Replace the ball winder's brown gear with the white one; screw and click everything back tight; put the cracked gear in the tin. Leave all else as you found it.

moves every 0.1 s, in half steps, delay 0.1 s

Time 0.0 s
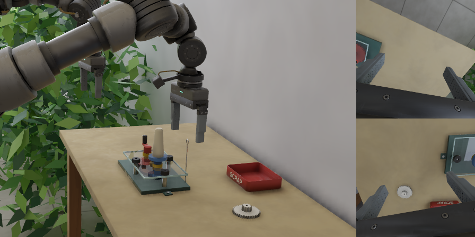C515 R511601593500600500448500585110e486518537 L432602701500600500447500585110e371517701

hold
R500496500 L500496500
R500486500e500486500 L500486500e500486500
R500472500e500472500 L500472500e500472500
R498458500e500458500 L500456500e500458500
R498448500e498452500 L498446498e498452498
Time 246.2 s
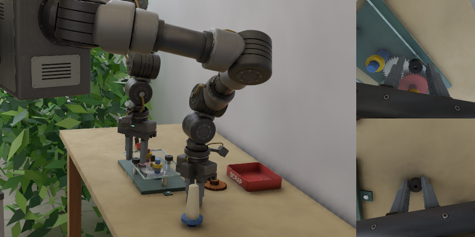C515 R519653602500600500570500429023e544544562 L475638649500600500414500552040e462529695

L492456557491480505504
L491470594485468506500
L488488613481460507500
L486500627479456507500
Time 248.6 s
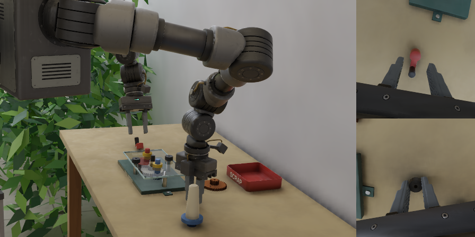C515 R518650603500600500575500434022e544541563 L471640720516590459407500464044e410538740

R474460531500402500500e496480532
R471462532500392500500
R471464532500390500500
R471464532500388500500
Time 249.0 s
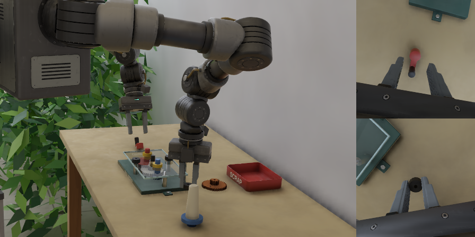C515 R513641609500600500600500499023e543535571 L471640720516590459407500464044e410538741

R471464532500390500500
R471464532500388500500e485456550
R471464532500388500500
R471464532500388500500
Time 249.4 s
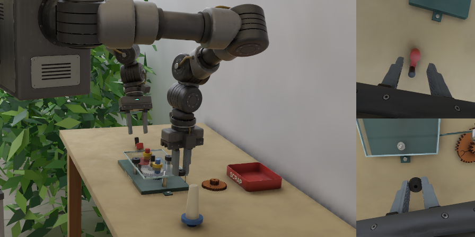C515 R508635615500600500579500561023e541529578 L471640720516590459407500464044e410538741

R471464532500390500500
R471466532500388500500
R472472530500392500500e473464547
R474482529500400500500
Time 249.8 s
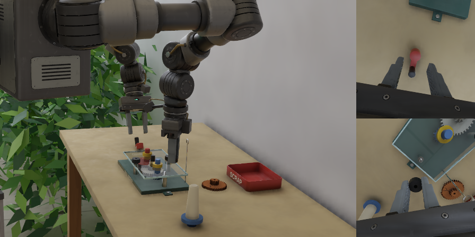C515 R501627622500600500505500600022e536519589 L471640720516590459407500464044e410538741

R479502523500418500500
R485522518500440500500
R493534509500466500500
R498532502
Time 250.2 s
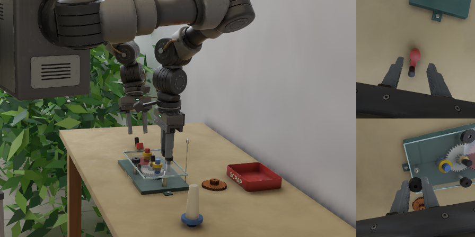C515 R497628626500600500455500589022e533520595 L471640720516590459407500464044e410538741

R500520500
R500508500
hold
hold
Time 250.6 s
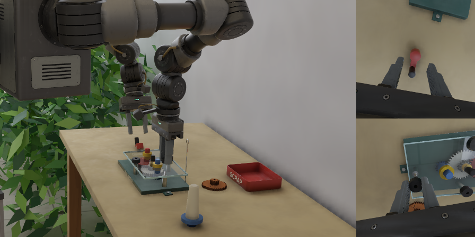C515 R498632627500600500453500588022e533523595 L471640720516590459407500464044e410538741

R498514498
R496526497
R496532497
R498526498
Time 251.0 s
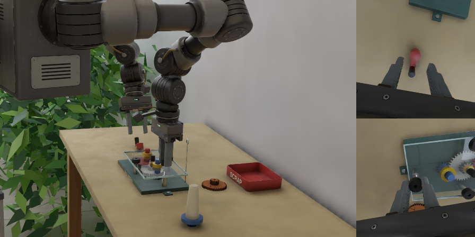C515 R497635626500600500453500588022e532526596 L471640720516590459407500464044e410538741

R500522498
R500518498
R500512500
hold
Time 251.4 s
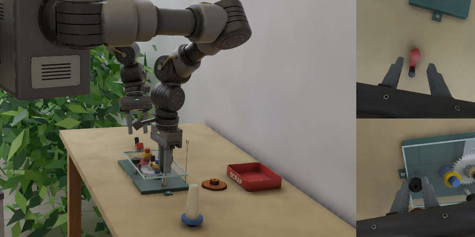C515 R497639626500600501453500588022e532530596 L471640720516590459407500464044e410538741

hold
R500500500498550502500
R500500500498598502500
R500500498500626500500
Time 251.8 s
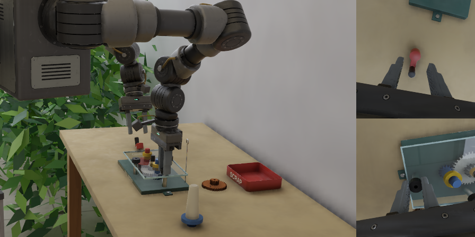C515 R497639626500600500472500596022e533531595 L471640720516590459407500464044e410538741

R500500498500630500500e506520487
R500500498500630500500
R501500496500630500500
R501500496500632500500
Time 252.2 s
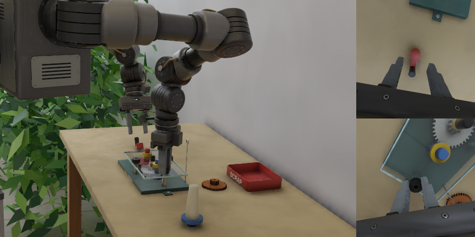C515 R497639627500600500546500589022e534534593 L471640721516590459407500464044e410538741

R499500496500630500500 L500498498
R499500496500630500500e504520488
R499500496500630502500
R497500495500632502500
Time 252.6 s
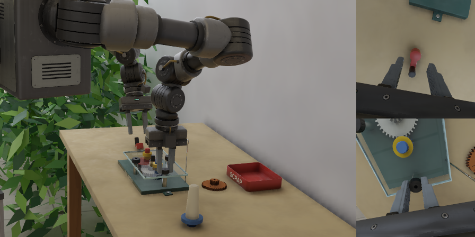C515 R497639627500600500600500509022e535540589 L471640720516590459407500464044e410538741

R497500495500632502500
R497500495500632502500e501518490
R495500495500630502500
R495500495500630502500e501506496
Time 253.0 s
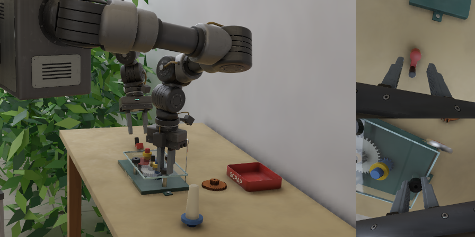C515 R498640627500600500569500427022e535544587 L471640720516590459407500464044e410538741

R495500495500630502500e500502498
R494500497500630500500
R494500497500630500500e500506498
R494500497500630500500e499494504
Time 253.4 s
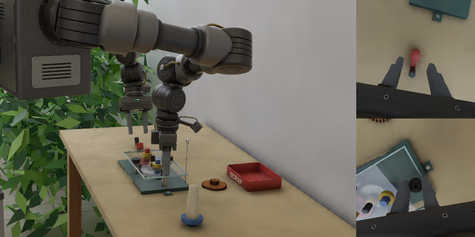C515 R498640626500600500487500401022e535545587 L471640720516590459407500464044e410538741

R494500497500630500500
R494500499502630500500e501506496
R494500499502630500500e500496502
R494500499500632500500
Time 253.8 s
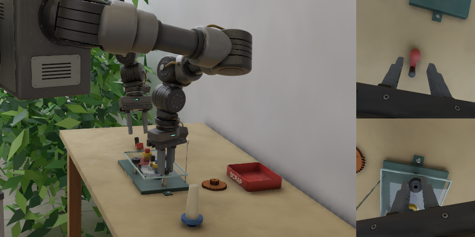C515 R498640626500600500421500438022e535545587 L471640720516590459407500464044e410538741

R496500499500630500500e501508496
R496500499500630500500
R496500501500622500500e497498506
R498500500500582500500
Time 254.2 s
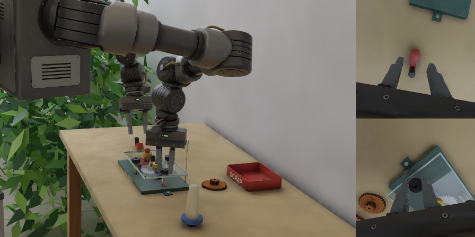C515 R497640626500600500405500533022e535546586 L471640720516590459407500464044e410538741

R498500500500536500500e499486508
hold
hold
hold
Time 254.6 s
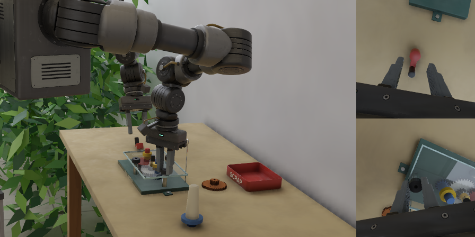C515 R497640626500600500417500556022e535544587 L471640720516590459407500464044e410538740

R498500500500498500511
hold
hold
hold
hold
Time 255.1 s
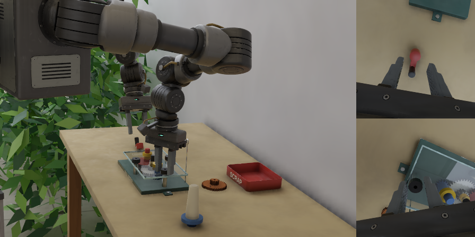C515 R497640626500600500417500555033e535544587 L471640720516590459407500464044e410538741

hold
R500500500500474500500
R500500500500426500500
R500500500500388500500
R500500500500372500500e498478512
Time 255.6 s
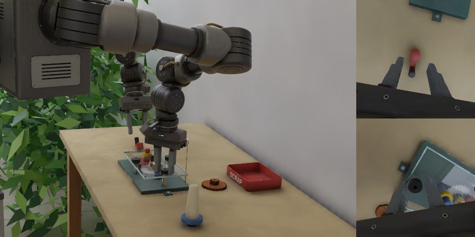C515 R497640626500600500407500537033e535544588 L471640720516590459407500464044e410538741

R500500500500370500500
R502498500500370500500
R500498500500370500500e498472512
R500498500500368500500
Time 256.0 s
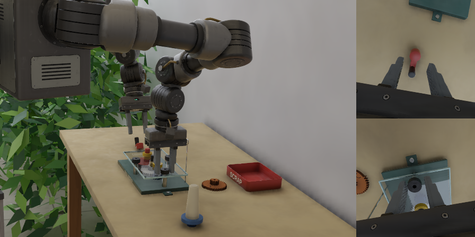C515 R497640626500600500412500452033e535540590 L471640720516590459407500464044e410538741

R500500500500368500500
R500500500500370500500e494480513
R500500498500370500500
R500498498500370500500e494476513
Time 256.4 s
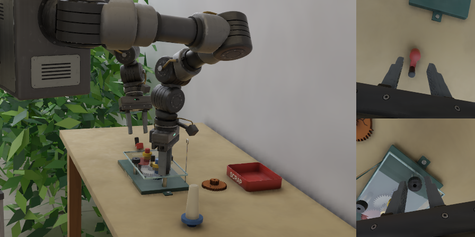C515 R497640626500600500482500402033e534535592 L471640720516590459407500464044e410538741

R500500500500370500500
R500500500500368500500e497492506
R500500500500370500500
R500498500500372500500e503502496
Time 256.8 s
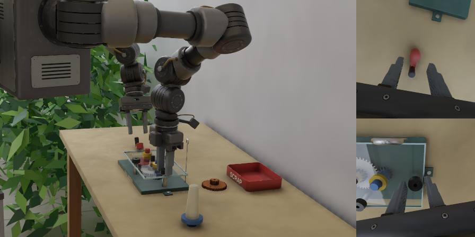C515 R497640626500600500566500425033e533532595 L471640720516590459407500464044e410538740

R500498500500370500500
R498500500500370502500e500498500
R500500500500368500500e503508494
R500500500500370500500
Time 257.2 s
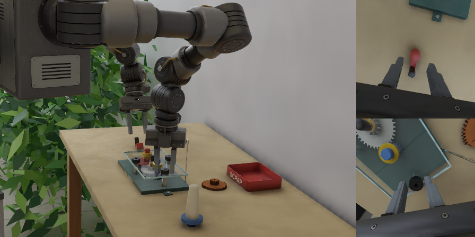C515 R497639626500600500599500514033e533532595 L471640720516590459407500464044e410538740

R500500498500370500500
R500498500500370500500e500498500
R500500500500370500500
R500500500500370500500e500506498
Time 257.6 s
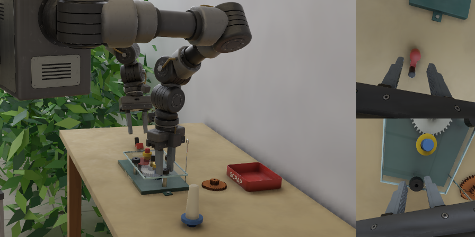C515 R497639626500600500560500580033e533531595 L471640720516590459407500464044e410538741

R500500498500370500500
R500500500500370502500
R500498500500396500467
R500498500500444500500
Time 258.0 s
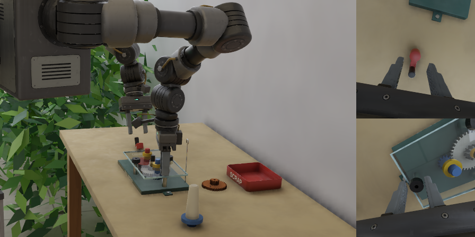C515 R497640626500600500476500597033e533530595 L471640720516590459407500464044e410538741

hold
R500500500
hold
hold
R500500500500526500500
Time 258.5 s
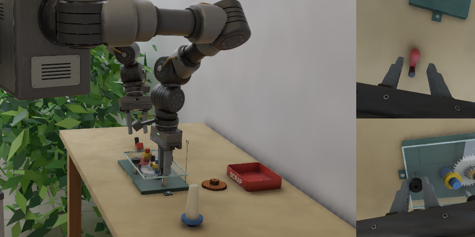C515 R497639626500600500453500588023e532529596 L471640720516590459407500464044e410538741

R500500500500574500500
R500500500500612500500
R500500498500628500500
R500500498500630500500
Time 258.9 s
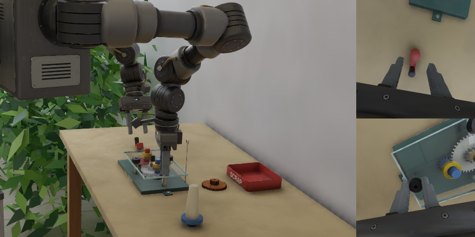C515 R497639626500600500504500600023e533533594 L471640720516590459407500464044e410538741

R501500496500630500500
R501500496500632500500
R501500496500632500500
R501500494500632500500
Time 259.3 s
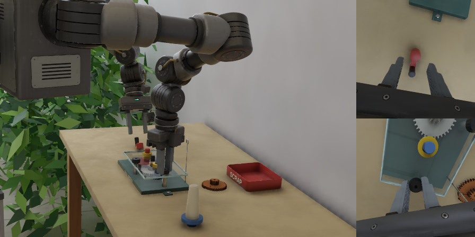C515 R497639627500600500573500569023e534537591 L471640721516590459407500464044e410538741

R499500494500630500500e501520490
R499500494498630500500
R497500494498630500500
R497500494498630500500
